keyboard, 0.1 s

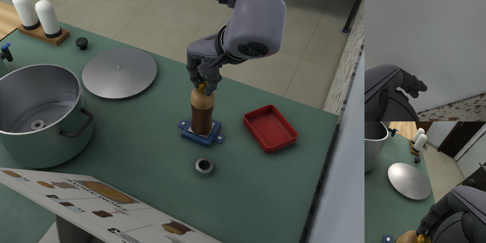R 33 487 490, 0 100 0, -53 0 85, 13, tips 15 31 124, 22 60 125, 5 59 125, -12 43 56, -28 40 51. L 339 440 751, 0 100 0, -99 0 15, 96, tips 15 12 123, 26 -105 124, 5 -106 125, -16 -106 122, -40 -102 103. Base. Camera 644, -2 78 63, 100 2 0

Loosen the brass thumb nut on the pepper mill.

R> a1 e2 x1 thumb 0 -4 1 index 0 3 0 middle 0 2 1 ring 0 -1 0 little 0 -1 1
